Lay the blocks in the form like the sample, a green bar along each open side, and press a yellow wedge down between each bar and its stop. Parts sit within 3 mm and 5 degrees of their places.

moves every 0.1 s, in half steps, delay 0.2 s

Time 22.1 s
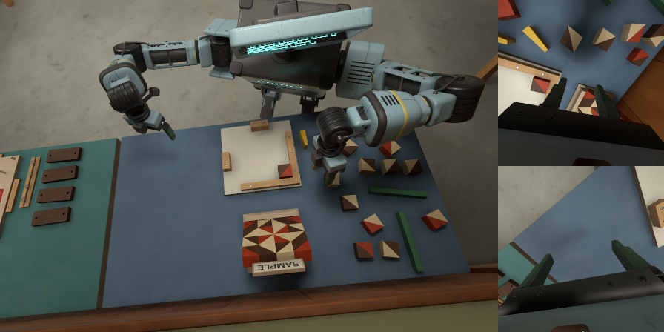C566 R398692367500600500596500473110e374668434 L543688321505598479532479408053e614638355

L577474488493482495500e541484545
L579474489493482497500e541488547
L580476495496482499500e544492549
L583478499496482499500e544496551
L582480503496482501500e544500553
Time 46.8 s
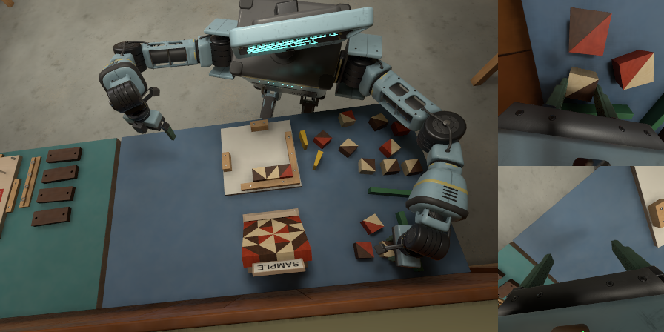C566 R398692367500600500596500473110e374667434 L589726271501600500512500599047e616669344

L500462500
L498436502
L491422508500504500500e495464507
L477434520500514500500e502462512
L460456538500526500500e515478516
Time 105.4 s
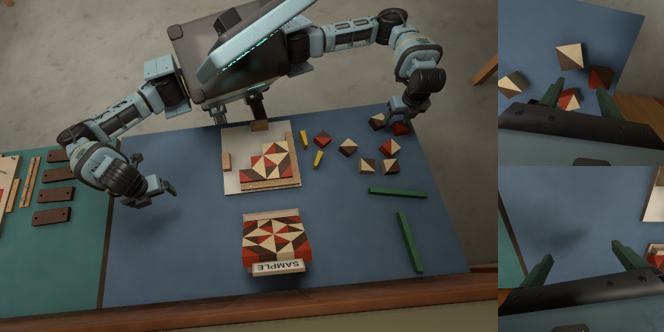C566 R405692307500600500595500532110e348668349 L617714382500600500600500508061e608676458

L518512499
L506510497
L500506500
L500504500
hold
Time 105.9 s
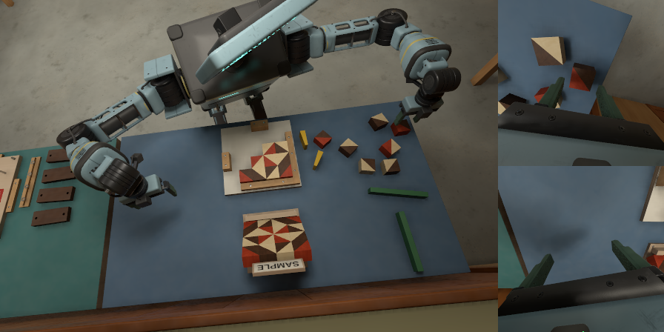C566 R405692307500600500595500532110e348668349 L623717382500600500599501511061e608677458

L500500498
hold
hold
hold
L500516500
L502534500502498498500
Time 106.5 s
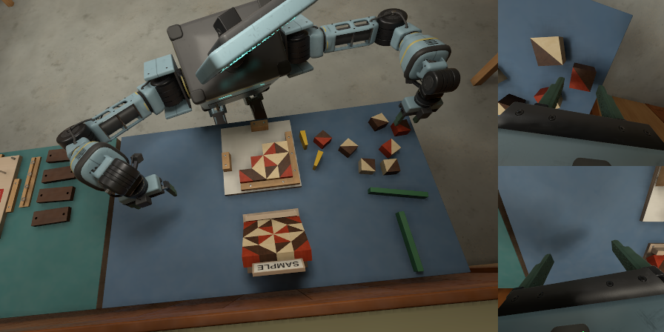C566 R405692307500600500595500532110e348668349 L623717382500600500599500511061e608677458

L502540502
L500536502e497500505
L500522500
L502508500500500500460
L500504500500500500460
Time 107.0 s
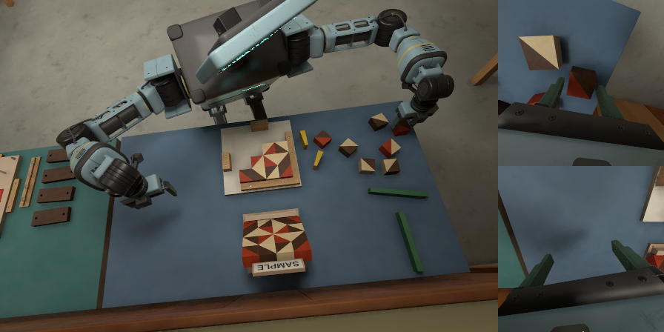C566 R405692307500600500595500532110e348667349 L623725382501600500599499512061e608677459

L500500500500500500460
L500500500500500500460
L500496500500500500490
L500482500500500500490
L500462500500500500490
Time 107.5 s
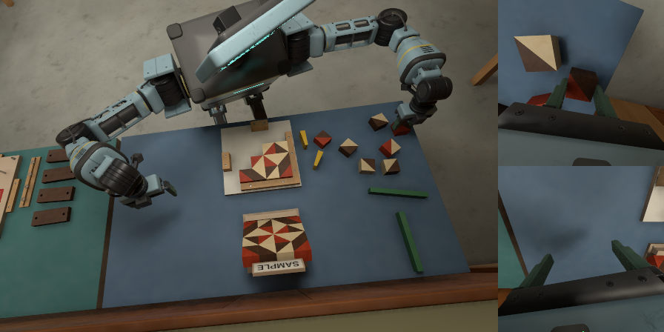C566 R405692307500600500595500532110e348667349 L623726382501600500599499512047e608678458

L498438498500502500500
L491424498500508500500
L473436497500526500500
L455458496500546500500
L430480495500564500500
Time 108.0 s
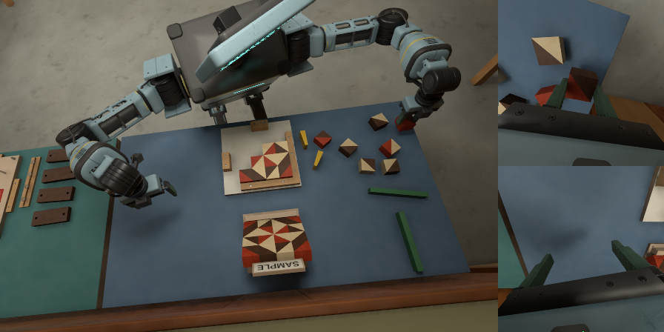C566 R405692307500600500595500532110e348667349 L622712382501600500600499507047e608675457

L411494494500574500500
L401500494500580500500e497492496
L399500492500580500500e500488488
L397498491498578502500e500488480
L397500491500578502500e501486473
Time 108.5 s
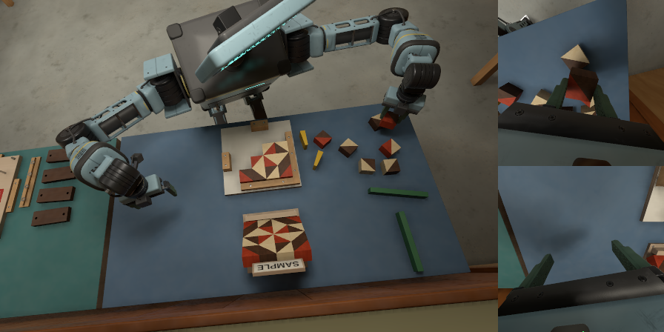C566 R405692307500600500595500532110e348667349 L600708381502600500583499445047e608673455

L397500493500580502500e500482465
L397500493500580502500e498478458
L397498493498580502500
L399498492498578500500
L399500492500578500500
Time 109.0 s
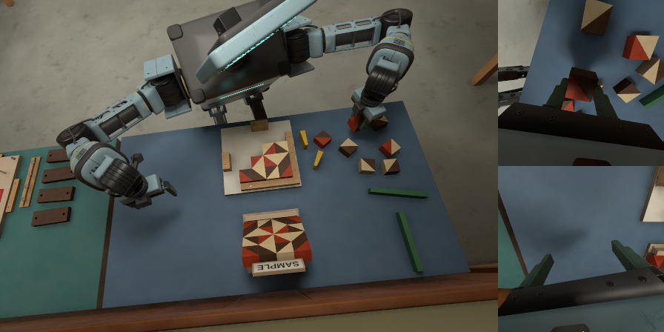C566 R405692307500600500595500532110e348668349 L572708379501600500523500403047e608668445

L399500492500580502500
L397500493500578502500e480468422
L399498492500578502500
L399498492500578500500
L399500490498580502500
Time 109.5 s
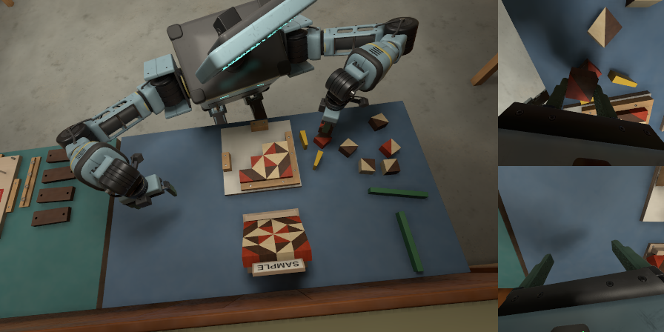C566 R405692307500600500595500532110e348668349 L541708377501600500444500417047e603661425

L399500490498580502500e450478407
L401500492500576500500e444478409
L409500492500566500500e442484417
L422500494500554502500
L446502496500532502500
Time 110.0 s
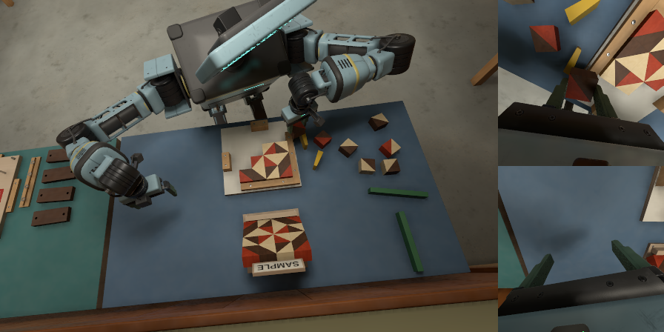C566 R405692307500600500595500532110e348668349 L516708376501600500405501470047e588655399

L469504498498514500500
L487504498498504500500
L496504499
hold
L500502500
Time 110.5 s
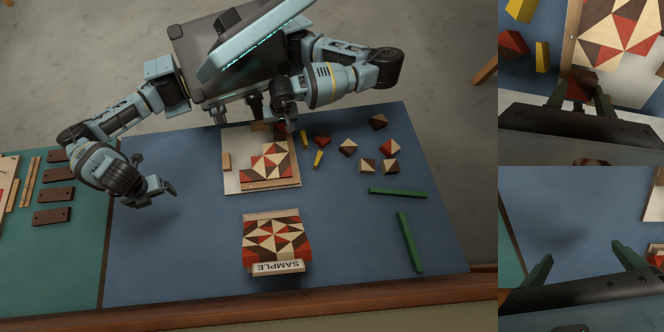C566 R405692307500600500595500532110e348668349 L505709375500600500400500491047e582655392

hold
hold
hold
L502516502500502500500
L502532502500502498500
L502542502
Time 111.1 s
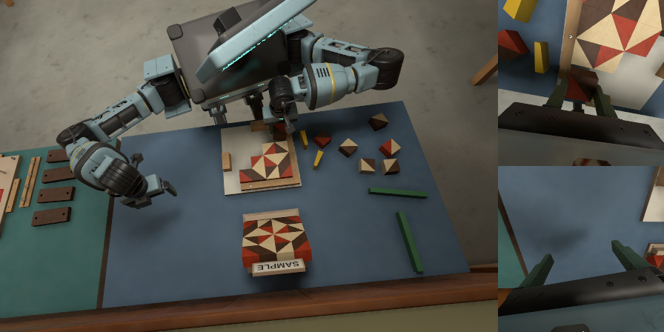C566 R405692307500600500595500532110e348668349 L505710375500600500400500491047e582656392

L500542502e497516492
L500536502
L500524500
L503514495
L505508495
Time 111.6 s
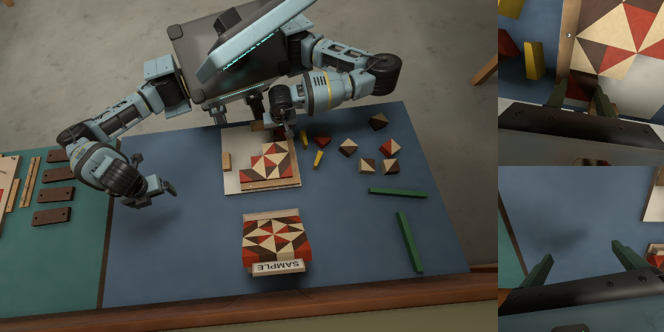C566 R405692307500600500595500532110e348668349 L506720376501600500400501492047e582661390

L505504495
L505502495500500500510
L506502497502500498506
hold
L500500500500502500500
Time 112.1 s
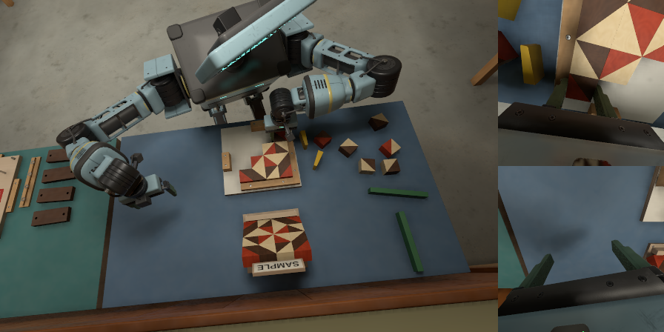C566 R405692307500600500595500532110e348668349 L506722375501600500400501492055e583662390

hold
L500500500
hold
hold
L500484500
L502466500500498500500
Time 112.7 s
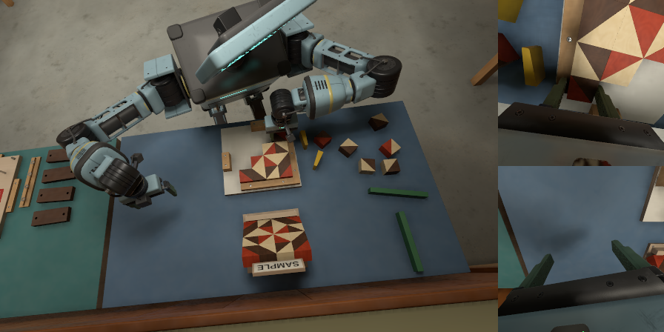C566 R405692307500600500595500532110e348668349 L507722374501600500400501493053e583662390

L506460501500490500500
L515464503500480500508
L529478505500460500500e525482534
L546494508500442500500e533488547
L561500511500430500500e541496559
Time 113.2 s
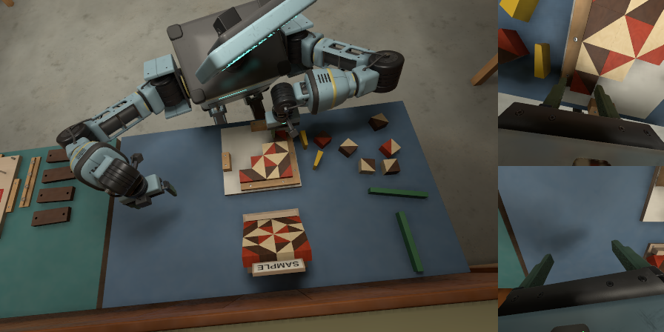C566 R405692307500600500595500532110e348668349 L509714375501600500402501481061e585658395

L570500514502424500500
L572500513502424500500
L572502515502426500500
L574500515500424500500e537510581
L574500513500424500500e531510580
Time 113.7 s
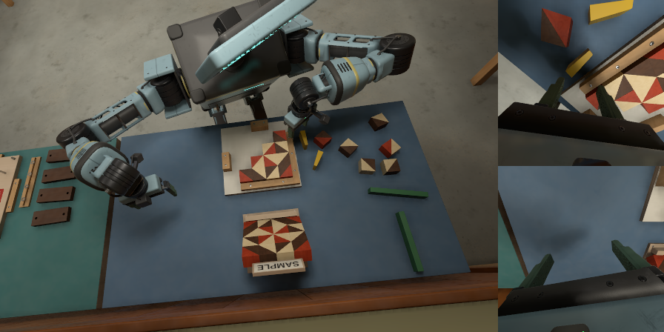C566 R405692307500600500595500532110e348668349 L527714378500600501435501424061e598660414

L574500513500424500500e526518576
L574500513502424500500e522518573
L574500513502424500500
L573500511500424498500
L574502513502424498500
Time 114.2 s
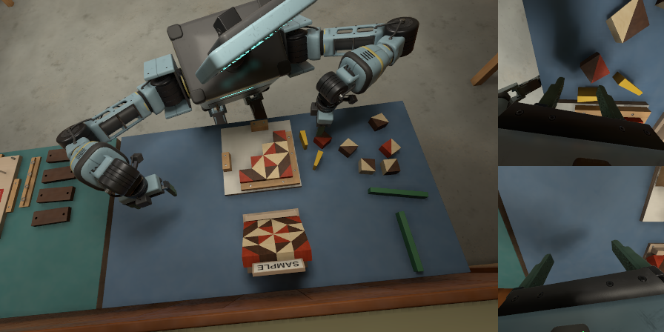C566 R405692307500600500595500532110e348668349 L547714381499600501503501400061e606664435

L572500513502424500500
L574500513500424500500
L574500513500424500500
L574500513502424500500
L574500513502424498500
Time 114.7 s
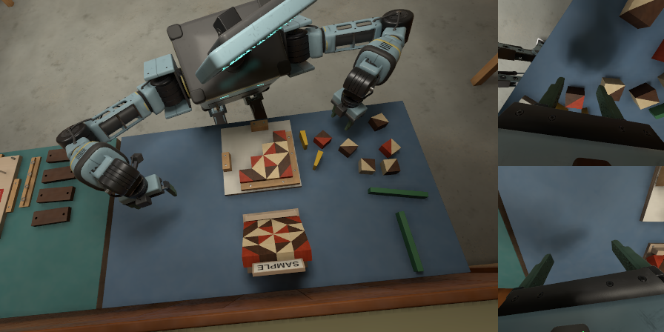C566 R405692307500600500595500532110e348668349 L568714384499600500568500427061e608672452

L574502513502424498500
L574502513502426500500
L576500513502426500500
L573500511500426498500
L565500512500434500500
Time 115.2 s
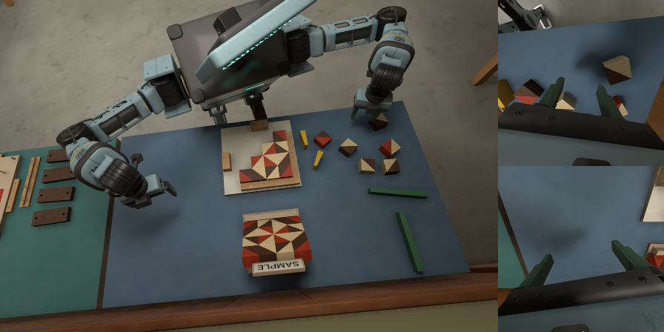C566 R405692307500600500595500532110e348668349 L588714387499600500600501490061e607677462

L557504510502448500500
L540510507502468500500
L523514504500486498500
L511512502
L502510500
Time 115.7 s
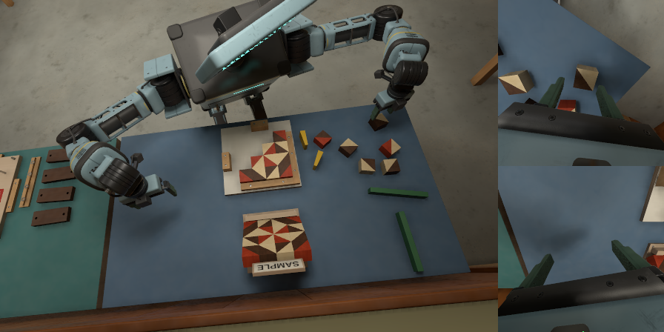C566 R405692307500600500595500532110e348668349 L603716390500600500592500538061e607679466

L500506500
hold
L500502500
hold
hold
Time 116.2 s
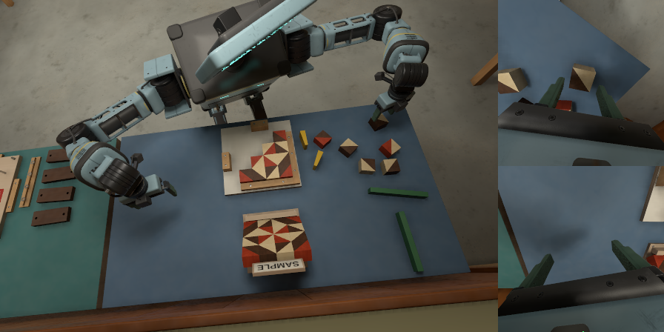C566 R405692307500600500595500532110e348668349 L604717390500600500592500538061e606679466

hold
L500516500
L502534500
L502542500
L502536500500500498500
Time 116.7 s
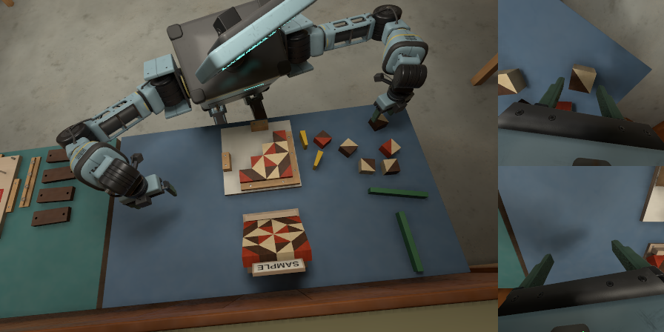C566 R405692307500600500595500532110e348668349 L604721390500600500593500538061e606680467

L502522502
L500510500500500500460
L500504500500500500460
L500500500500500500460
L500500500500500500490
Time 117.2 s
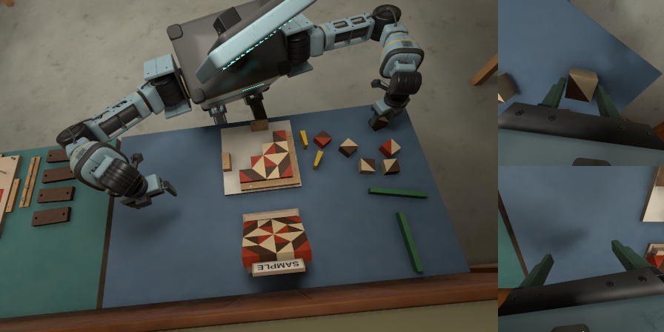C566 R405692307500600500595500532110e348668349 L604726390501600500593499538047e606680468

L500496500500500500490
L500482500500500500490
L500464500
L498438498500502500500
L491422498500508500500
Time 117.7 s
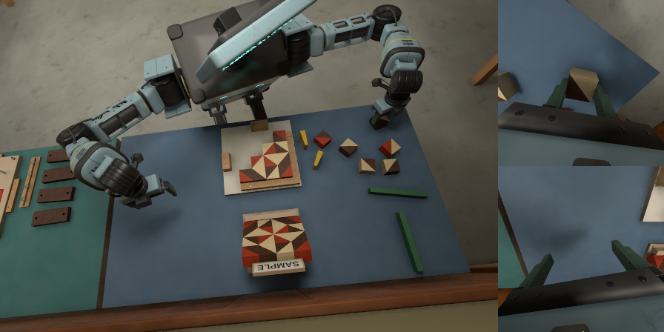C566 R405692307500600500595500532110e348668349 L604722390501600500592499538047e606680467

L477434496500526500500
L460456493500546500500
L439480491500564500500
L423494488500574500500e502484479
L414500485500578500500e503480471
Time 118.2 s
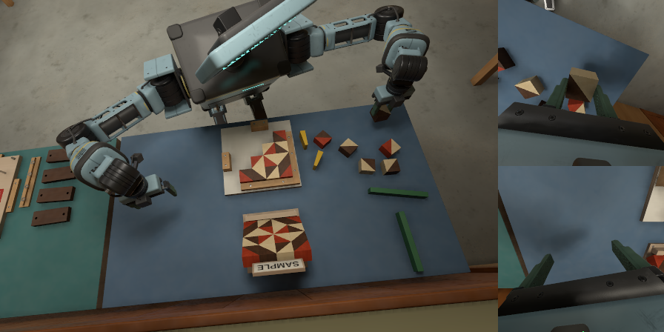C566 R405692307500600500595500532110e348668349 L595708389501600500600499506047e607677463

L410498486500578500500e504482465
L408500486500578502500e503478461
L410498486498578502500
L410498486498578500500
L410500486500578500500
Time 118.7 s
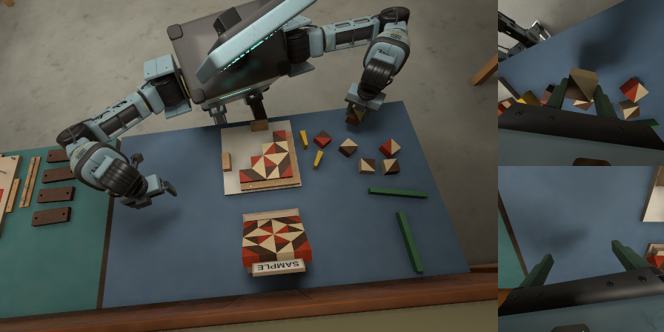C566 R405692307500600500595500532110e348668349 L571708385501600499578499437047e608671452

L410500484500578502500
L410500484500578502500
L410498486498578502500e484470424
L412498486498578500500e477468419
L412498486498578500500e472474414
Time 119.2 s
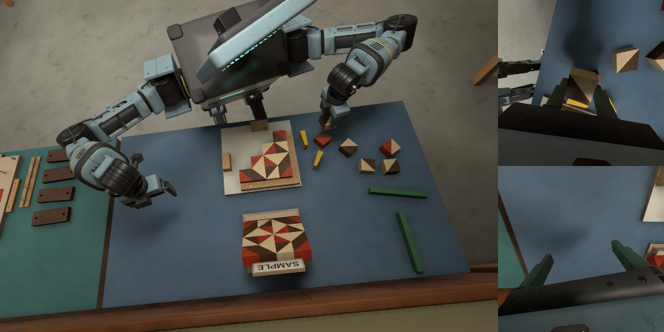C566 R405692307500600500595500532110e348668349 L546708382500600500514500401047e605664432

L412500486500578500500e465478409
L412500486500578500500e459478410
L410500486500578502500e451484409
L412498486500578502500e445488412
L412498486498578500500e437490414
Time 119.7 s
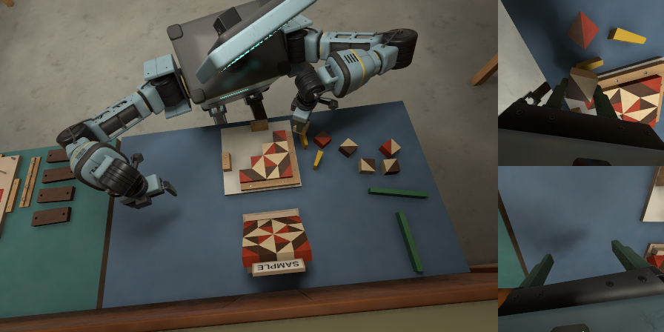C566 R405692307500600500595500532110e348668349 L522708378500600500443500418047e594657408

L412500484498578500500e432494417
L412500486500576500500
L420500486500566502500
L433500488498554502500
L452502493498534502500
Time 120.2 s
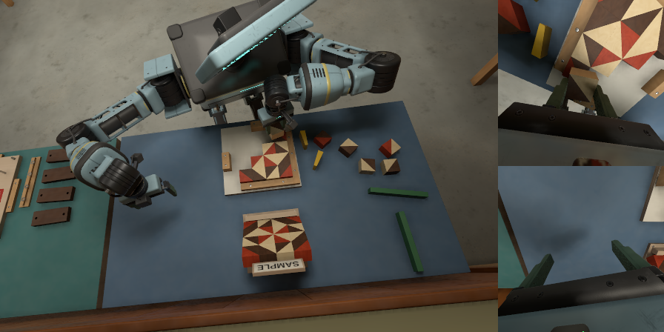C566 R405692307500600500595500532110e348668349 L498708375500600500403501475047e575656386

L471506495500514500500
L487506496500504500500
hold
L500502502
hold
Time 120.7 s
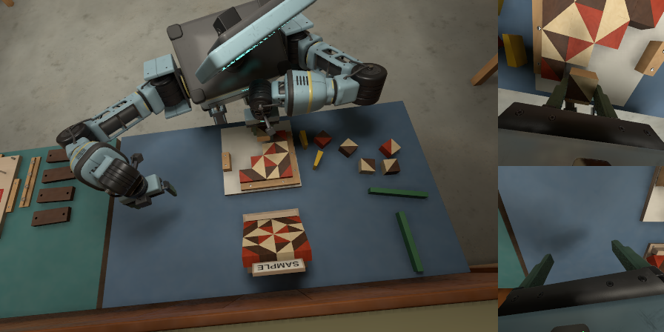C566 R405692307500600500595500532110e348668349 L490709374500600500400500492047e568657380

hold
hold
hold
L502516500500500498500e500498500
L500534500500502498500
L500544502
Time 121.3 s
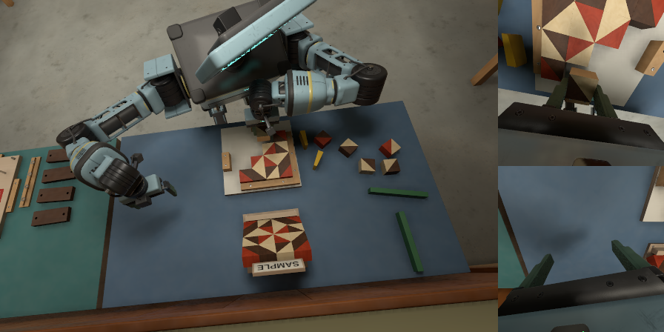C566 R405692307500600500595500532110e348668349 L490711374500600500400500491047e568657380

L500546500
L500538500
L500526500
L500514498
L501508494
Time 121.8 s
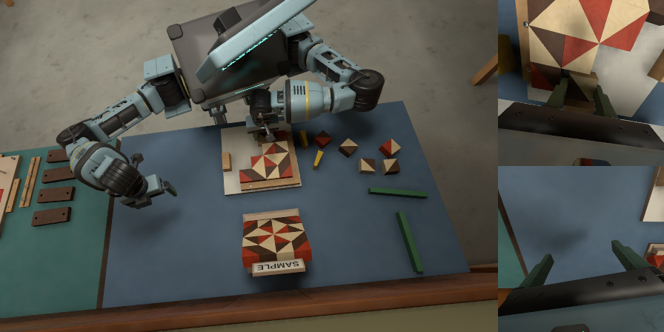C566 R405692307500600500595500532110e348668349 L490721374501600500400501492047e568663379

L501504494
L501502496500500500510
L501502496500500500506
hold
hold
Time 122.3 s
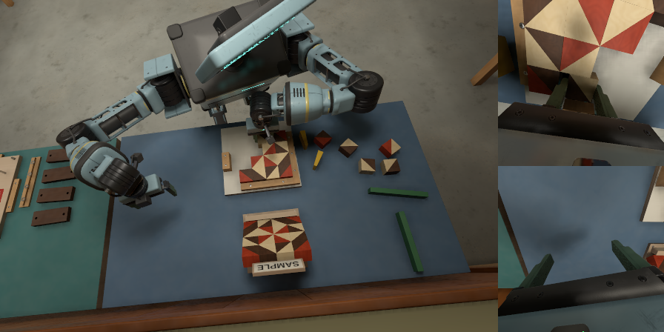C566 R405692307500600500595500532110e348668349 L490722373501600500400501492053e568664378

L500498500499500496500
L498494500501500486500
L498492500503500473500
L500490500504500465500e435458477
L504490501502500465500
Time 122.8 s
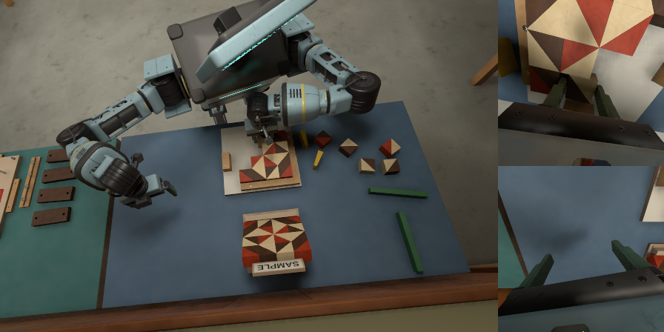C566 R405692307500600500595500532110e348668349 L490722373511599501401511492053e562661376

L513492502502500477500
L521496502502500489500
L523498502
L516500501
L508500501
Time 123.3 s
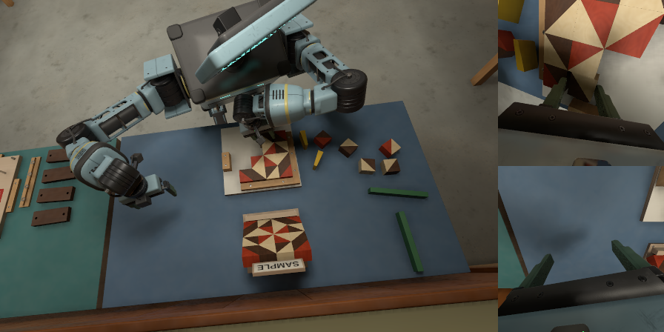C566 R405692307500600500595500532110e348668349 L494720373529596502405529492053e555656374

hold
L504502499500500498500
hold
L502500500
L500498500
L496494499
L496486499
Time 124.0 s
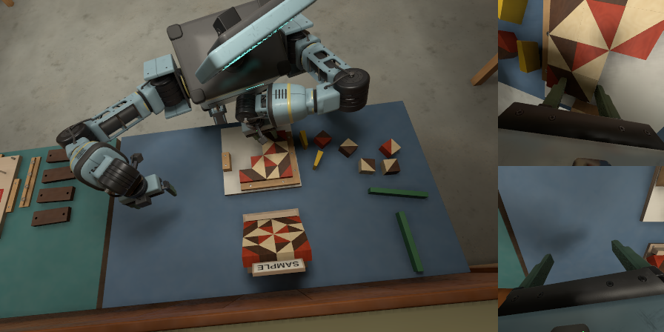C566 R405692307500600500595500532110e348668349 L494720373529596502405529492053e556656375

L498478500
L508474501500494502500
L522476500500484502508
L548486497499468504500
L573496497497452507500e582504546
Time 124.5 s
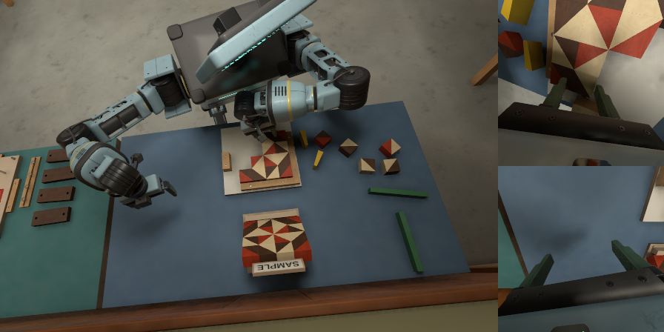C566 R405692307500600500595500532110e348668349 L495715373529596503405529489054e558653377

L595502497498442509500e602506567
L609502494498440509500e607512582
L614500491497440507500e602518591
L616500491495440505500e589522595
L614500489493438505500e577524598
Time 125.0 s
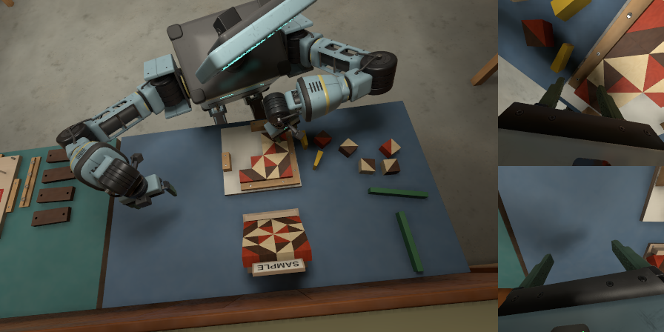C566 R405692307500600500595500532110e348668349 L519714371518598512419522445061e585656395

L616500489493438505500e564528596
L616500489492440503500e552524592
L616502489494440501500e540522584
L617500486492438501500e531522578
L617502486492438501500e523520569
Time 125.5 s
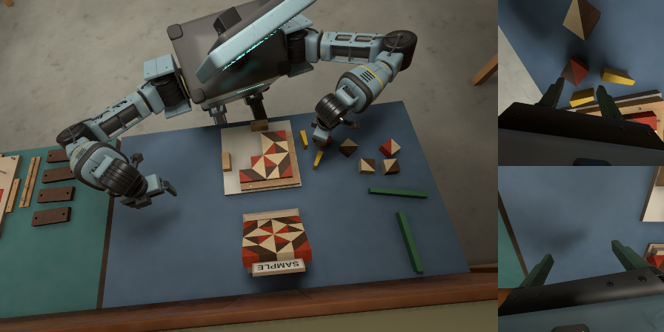C566 R405692307500600500595500532110e348668349 L551714368505599513462514408061e602663421

L618500488492438499500
L617500486491440498500
L619500486491440496500
L617500486491440496500
L608502488493448497500e503506518
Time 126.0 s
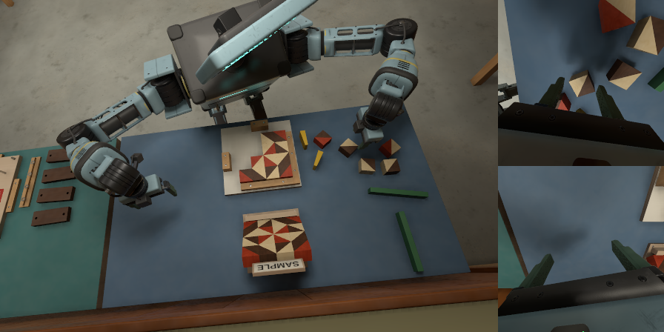C566 R405692307500600500595500532110e348668349 L583714364499600506519506402061e607669436

L594504489495458497500e501500506
L566508492497474496500e500502502
L538514495497488496500e500504502
L516514497
L504510497
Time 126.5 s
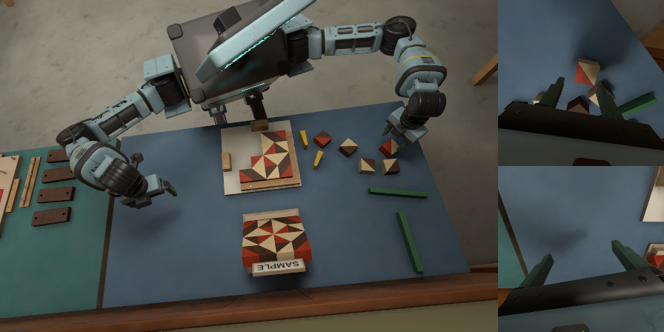C566 R405692307500600500595500532110e348668349 L607715361499600501555501417061e607670439

hold
hold
L500500500
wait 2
L500518500
L500536500502500500500
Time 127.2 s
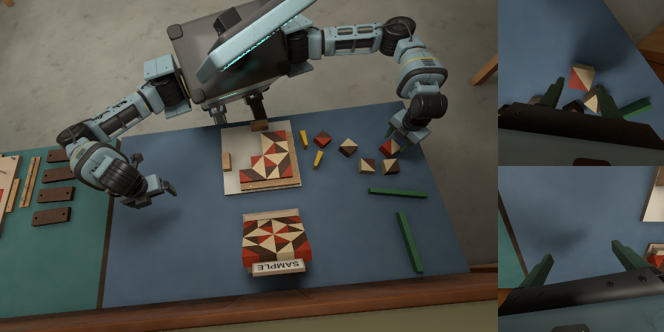C566 R405692307500600500595500532110e348668349 L608717361500600500556500417061e607670439

L500542500
L500536500
L500524502
L500510500500502498460
L500502500500502498460
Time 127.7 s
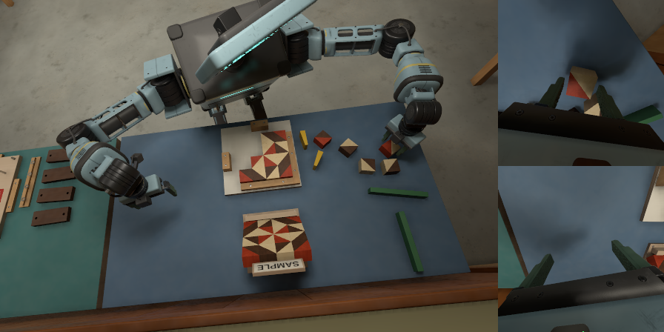C566 R405692307500600500595500532110e348668349 L608726361500600501556500417061e608673439

L500500500500500500460
L500500500500500502490
L500496500500500500490
L500482500500500500490
L500462500
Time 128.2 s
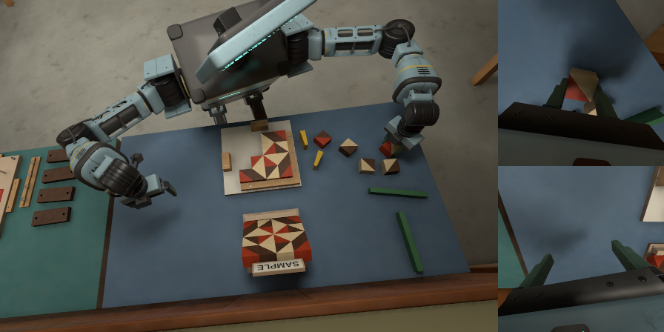C566 R405692307500600500595500532110e348668349 L608726361501600501555500416047e608673439

L496438499500502500500
L490424500500506500500e495470497
L469436500500518500500
L445458498500532500500
L414480498500546500500
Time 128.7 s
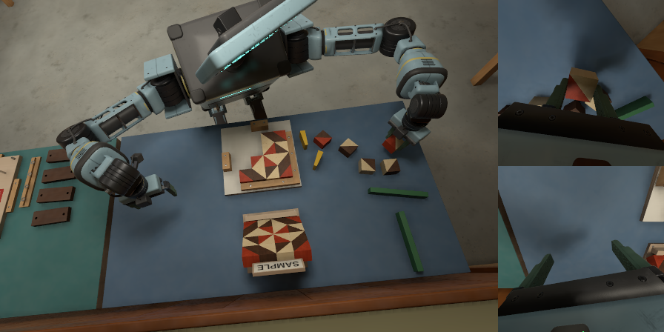C566 R405692307500600500595500532110e348668349 L607712361501600500552500415047e607668438

L394492497500554500500
L380498498500558500500
L376500499500558502500e492484467
L376500499500556502500e488478459
L376500499500556502500e484480448
